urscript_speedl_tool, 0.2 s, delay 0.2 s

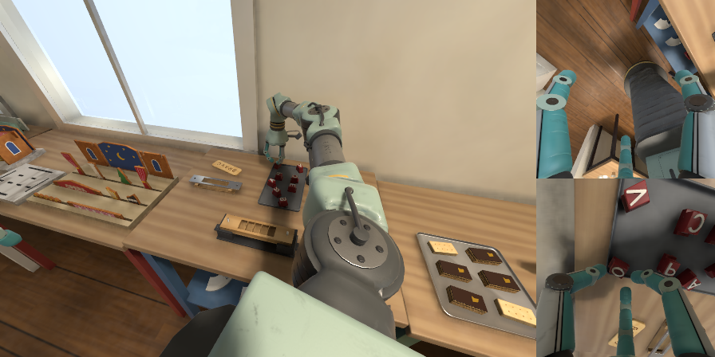R 37 497 736, 0 100 0, -52 0 -85, 33, tips 0 -39 146, 15 9 147, -15 9 147. L -392 236 84, 0 100 0, 46 0 89, 142, tips 0 82 147, 71 -41 147, -71 -41 147. Base. Head -62 39. Camera 554, 0 64 77, 100 0 0

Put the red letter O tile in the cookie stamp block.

speedl(in_tool([0.003, -0.001, 0.027, 0.00, 0.00, 0.00]), a=5) # right
rq_move(195) # right
set_thumb([0.000, 0.000, 0.000]) # right
set_index([0.000, 0.000, 0.000]) # right
set_middle([0.000, 0.000, 0.000]) # right
speedl(in_tool([0.000, 0.000, 0.000, 0.00, 0.00, 0.00]), a=5) # left
rq_move(0) # left
set_thumb([0.000, 0.000, 0.000]) # left
set_index([0.000, 0.000, 0.000]) # left
set_middle([0.000, 0.000, 0.000]) # left
set_base([0.000, 0.000, 0.00])
set_head([0.00, 0.00])
